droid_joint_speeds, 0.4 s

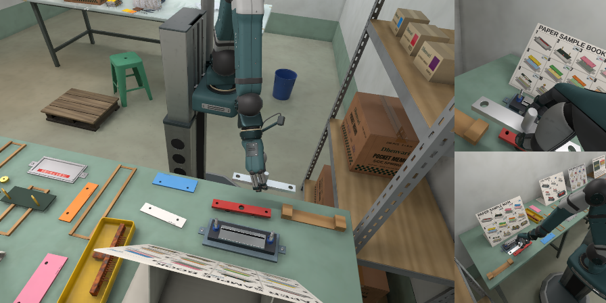R joints 65 15 138 -15 32, 281 -405 128, 35 0 -94, 0 -100 0, 20, tips 15 28 124, 23 63 125, 6 63 125. Torso joints 667. Base. Camera 251 -946 740, -12 72 -68, 97 22 7

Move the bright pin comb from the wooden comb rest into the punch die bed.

[-0.01, 0.01, 0.00, 0.00, 0.00, 0.94, 0.000, 0.000, 0.000, 0.000, 0.000, 0.000, 0.000, 0.000, 0.000, 0.000, -0.215, 0.000, 0.000]
